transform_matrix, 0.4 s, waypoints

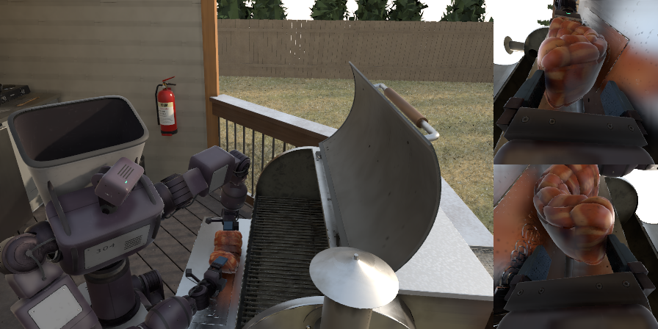R 247 374 728, -44 89 -9, -3 8 100, 94. L 82 528 723, 78 -62 -10, -8 6 -100, 94. Camera 1159 -253 1728, -70 57 -43, 63 77 1
right matrix: -0.899 -0.026 -0.438 0.247 -0.439 0.082 0.895 0.374 0.012 0.996 -0.085 0.728; gripper: 0.094
left matrix: -0.626 -0.081 0.776 0.082 -0.780 0.058 -0.623 0.528 0.005 -0.995 -0.100 0.723; gripper: 0.094

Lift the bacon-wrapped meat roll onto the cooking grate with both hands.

right matrix: -0.918 -0.023 -0.397 0.239 -0.397 0.070 0.915 0.381 0.007 0.997 -0.073 0.742
left matrix: -0.628 -0.068 0.775 0.090 -0.778 0.051 -0.626 0.523 0.003 -0.996 -0.085 0.736
